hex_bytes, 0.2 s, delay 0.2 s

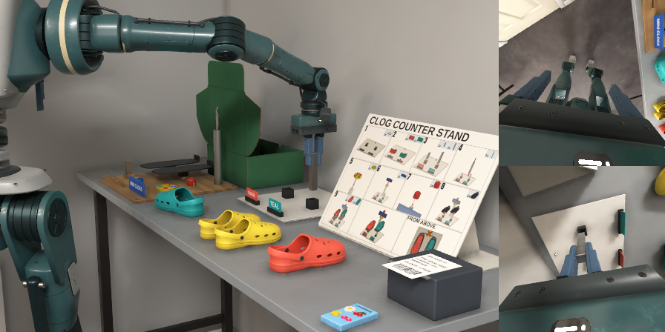R 162 359 1749, 0 100 1, -89 1 -46, 15. L -606 217 1803, 0 100 0, 99 0 -14, 110. Base. Camera 1294, 0 21 98, 100 1 0

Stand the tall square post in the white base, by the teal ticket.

7F98078827FA80C800FFF800800800800800800000800800800
